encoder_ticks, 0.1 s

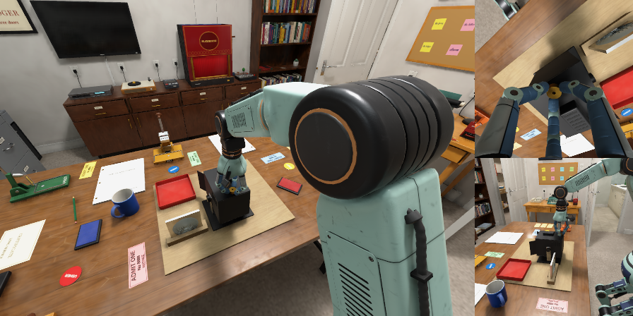R joints 1 13 94 0 61 -26, 472 -9 955, 0 0 -100, 91 41 0, 20, tips 0 -18 147, 16 9 146, -17 9 146. Torso joints 167. Base. Camera 58 172 1431, 72 -35 -60, -43 -90 0
2062,2197,3121,2053,2748,1757,20,0,-18,147,16,9,146,-17,9,146,167,0,0,2048

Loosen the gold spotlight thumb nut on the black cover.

2064,2198,3119,2057,2750,1447,6,0,-11,144,9,4,143,-8,4,142,167,0,0,2048
